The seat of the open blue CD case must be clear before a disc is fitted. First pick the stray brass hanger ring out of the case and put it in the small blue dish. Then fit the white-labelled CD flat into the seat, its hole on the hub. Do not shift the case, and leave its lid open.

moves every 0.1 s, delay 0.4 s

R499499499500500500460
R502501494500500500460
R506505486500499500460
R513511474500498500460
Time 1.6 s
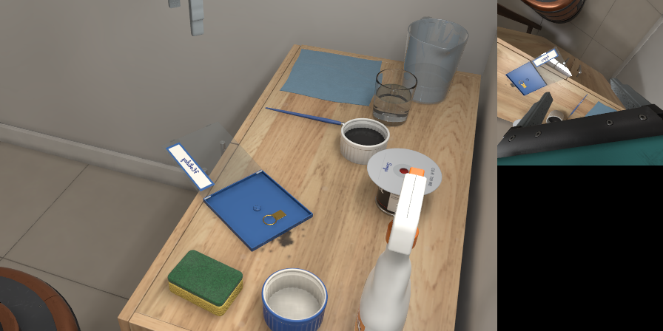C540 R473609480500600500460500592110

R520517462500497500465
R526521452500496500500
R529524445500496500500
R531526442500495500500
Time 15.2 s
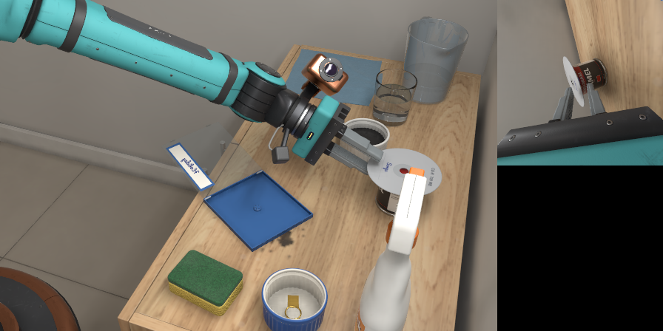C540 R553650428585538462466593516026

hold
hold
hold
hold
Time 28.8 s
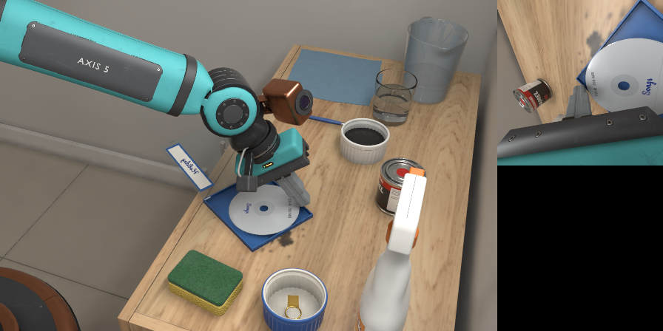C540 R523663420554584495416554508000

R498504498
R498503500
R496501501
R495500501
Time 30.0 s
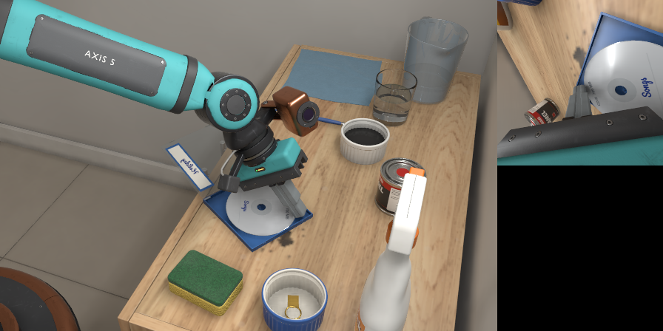C540 R521666415551584481421554529000

hold
hold
R500497500
R501494499
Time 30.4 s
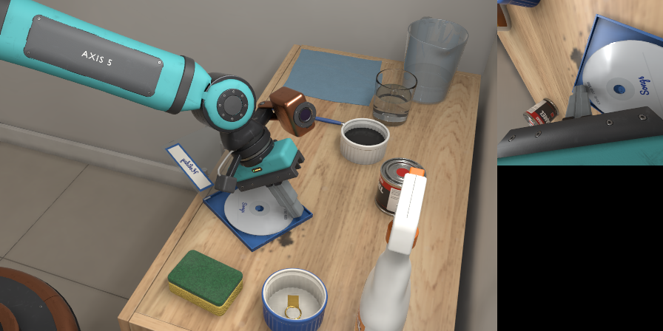C540 R520666416551584481422555529000

R501490499
R501488499
R500489500
R500493500
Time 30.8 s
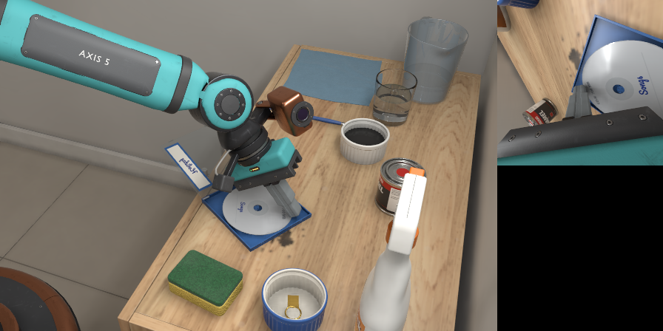C540 R519666416551584481422555529000

hold
hold
hold
R491496502500506500500
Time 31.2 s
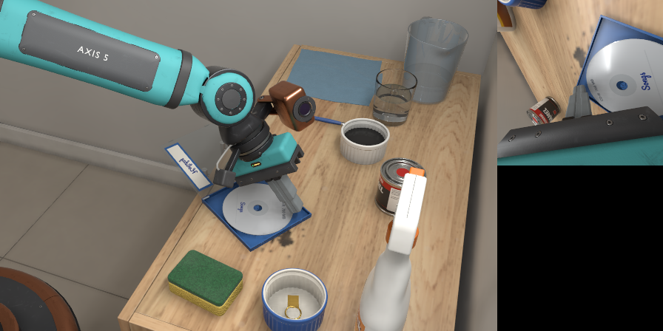C540 R520663416551584481421554530000

R482495505500512500500
R469494510500517500500
R459496514500521500500
R455499515500522500500
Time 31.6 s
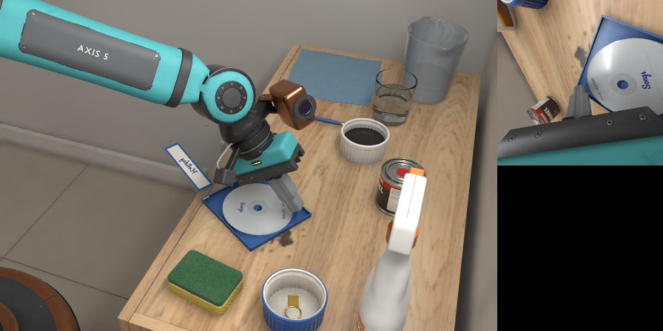C540 R520663416551584481421554530000

R457503514500521500500
R467506511500516500500
R477508507499510500500
R487508504
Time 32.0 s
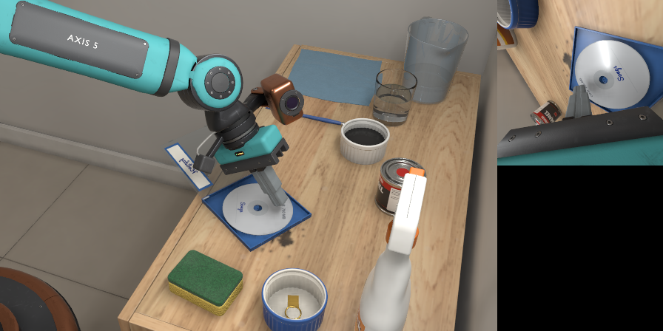C540 R509662420546584472429554545000

R493507501500503500500
R497505501
hold
R498501501500500500500
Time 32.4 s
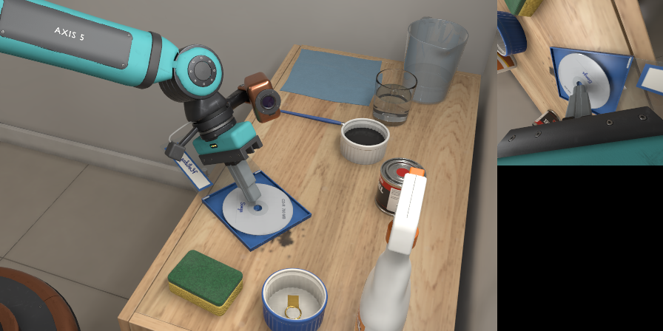C540 R501664422542584465436555554000

R498500501
R497500502
R497500502
R497500502
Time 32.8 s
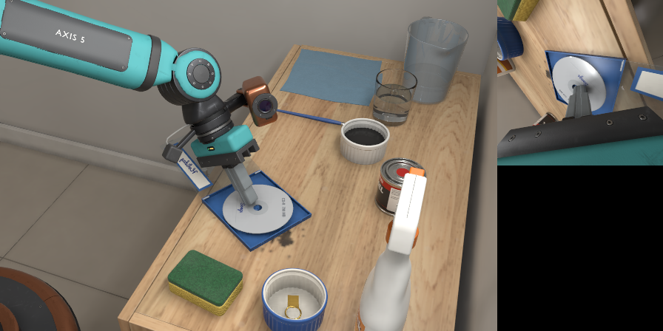C540 R501665423542584465437555555000

R497500502
hold
hold
hold
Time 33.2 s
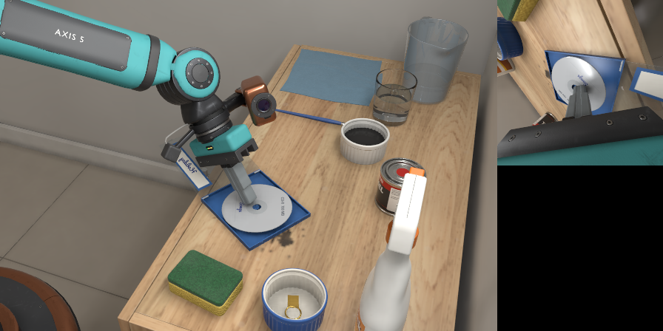C540 R500665423542584464437555555000

hold
R501500499
R503500498
R504500497
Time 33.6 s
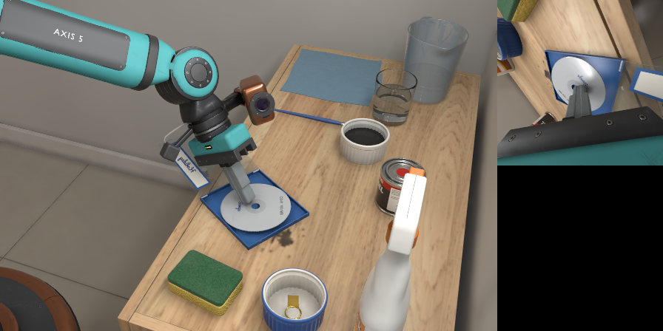C540 R500666424542584464436555554000

R505500496
hold
R502499498
R501495499
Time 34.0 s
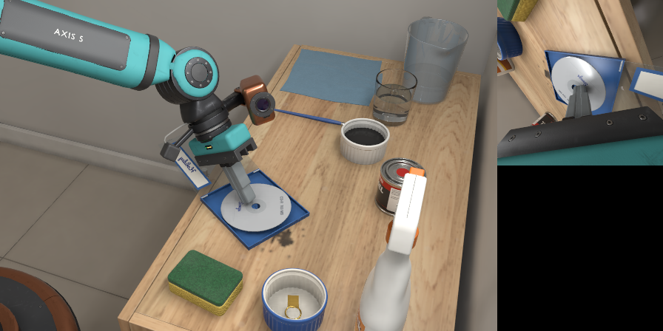C540 R500665424542584464436555555000

R501491499500499500500
R509487496500494500500
R518486492499488499500
R530489486499481498500
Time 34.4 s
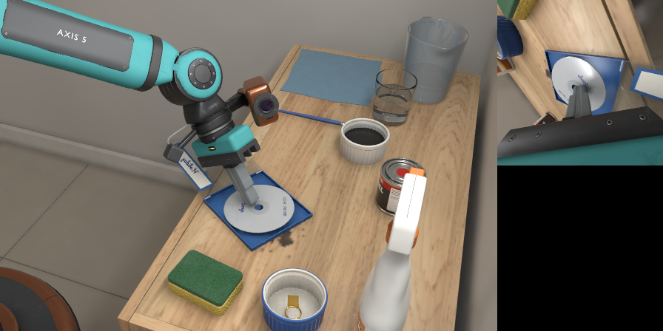C540 R501665423541584465436555555000

R538494482499477498500
R541499481499476498500
R539503482499477498500
R530506486499483498500
